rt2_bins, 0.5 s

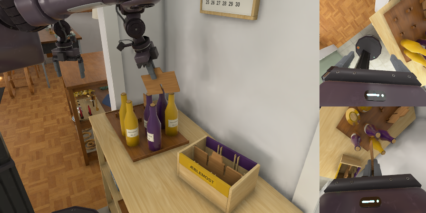R 457 -281 343, 34 -7 -94, 84 48 27, 6. L 304 107 304, 0 0 -100, 49 -87 0, 110. Base. Camera -167 -887 660, 65 60 -47, 67 -74 -3

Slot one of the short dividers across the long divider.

0 110 47 126 97 149 186 255 128 128 128 128 128 128 0 128 128 128
